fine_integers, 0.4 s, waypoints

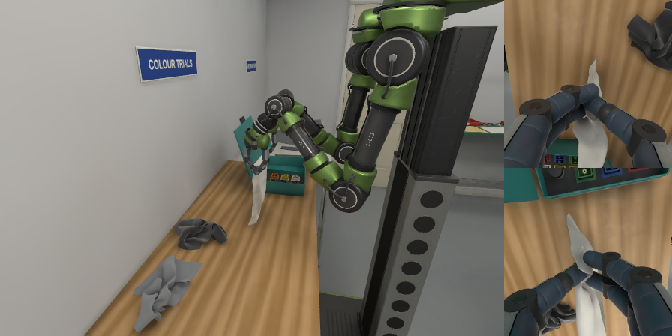R 447 -145 1117, 0 -1 -100, -100 7 0, 0, tips 0 -9 145, 12 4 147, -12 3 147. L 446 93 1126, 0 0 -100, 100 1 0, 0, tips 0 5 145, 12 2 145, -12 -7 148. Base. Camera 276 944 1494, 20 -90 -38, -98 -21 0
44667,-14482,111748,21399,-22963,102,0,0,-886,14452,1152,374,14688,-1152,336,14673,44576,9277,112645,-22141,-22253,-44,0,0,488,14546,1152,163,14503,-1151,-719,14780,0,0,0

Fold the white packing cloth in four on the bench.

44685,-14481,111689,21416,-22976,121,0,0,1160,13371,1152,-1277,13838,-1152,-1276,13810,44578,9288,112575,-22139,-22266,-44,0,0,-1736,13219,1152,1480,13737,-1152,1408,13756,-6,20,0
